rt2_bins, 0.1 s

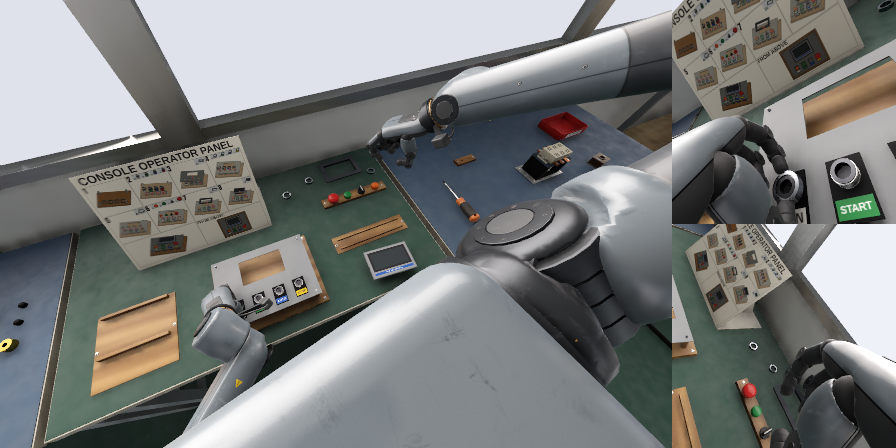R 421 -395 290, 0 0 -100, 91 42 0, 19, tips 17 22 108, 26 70 109, 6 44 75, -13 40 66. L 384 98 57, 1 0 -100, -98 -18 -1, 13, tips 16 -26 108, 26 -67 109, 6 -44 75, -13 -40 67. Base. Head -33 57. Camera 108 -38 715, 46 -29 -84, -54 -84 0

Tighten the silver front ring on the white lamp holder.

0 128 128 128 128 128 128 206 128 128 128 128 128 128 128 128 128 128 128 128 129 128 127 126 128 88 255 129 122 126 128 133 125 128 128 128 128 128 128 128 128 128 128 128
